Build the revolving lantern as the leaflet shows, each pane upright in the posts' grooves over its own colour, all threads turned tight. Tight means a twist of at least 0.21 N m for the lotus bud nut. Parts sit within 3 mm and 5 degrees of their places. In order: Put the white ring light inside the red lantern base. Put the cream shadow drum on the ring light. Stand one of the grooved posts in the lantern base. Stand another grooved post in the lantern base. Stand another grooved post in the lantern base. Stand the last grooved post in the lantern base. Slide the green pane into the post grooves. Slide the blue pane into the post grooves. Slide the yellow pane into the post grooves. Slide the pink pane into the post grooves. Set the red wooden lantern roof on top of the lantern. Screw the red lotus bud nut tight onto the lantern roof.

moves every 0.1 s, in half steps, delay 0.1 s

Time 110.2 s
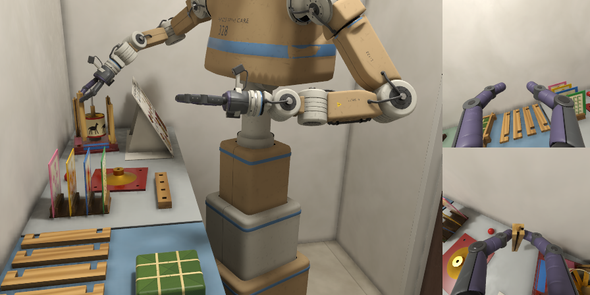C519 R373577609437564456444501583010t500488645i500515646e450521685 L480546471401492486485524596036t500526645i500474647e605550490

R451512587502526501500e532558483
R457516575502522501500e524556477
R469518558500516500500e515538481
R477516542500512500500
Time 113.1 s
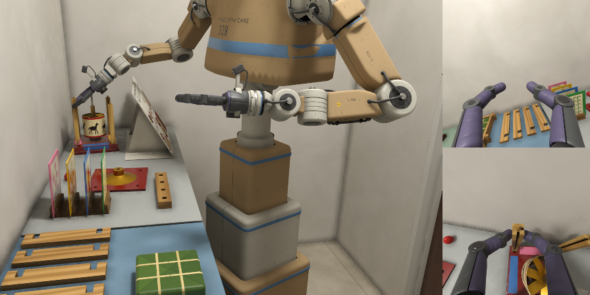C519 R358589634428564475467500594010t500488645i500515646e458537679 L480546471401492486485524596036t500526645i500474647e605550490

R504504502499504502500
R504506502
R504510500
R504512497502500501500
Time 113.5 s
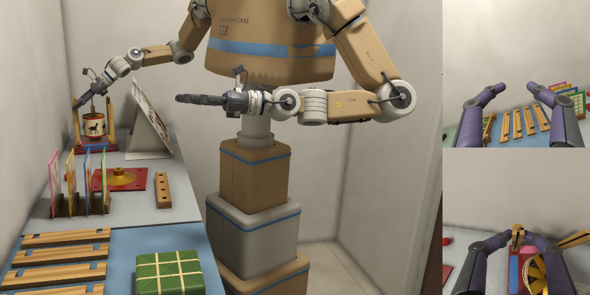C519 R358591635427564477470500595010t500488645i500515646e460539678 L480546471401492486485524596036t500526645i500474647e605550490

R503516495504500500500
R503514495
R502510496
R503504499
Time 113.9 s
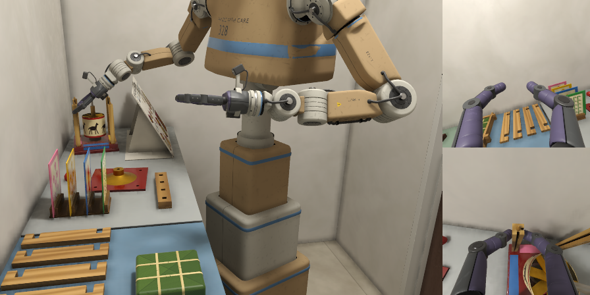C519 R358595634427564478470498595010t500488645i500515646e460541676 L480546471401492486485524596036t500526645i500474647e605550490

hold
hold
R503498499
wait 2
Rt500516493i500474487
Rt500502499i500497499
Rt500498500i500502500
R502498501t500496500i500503500
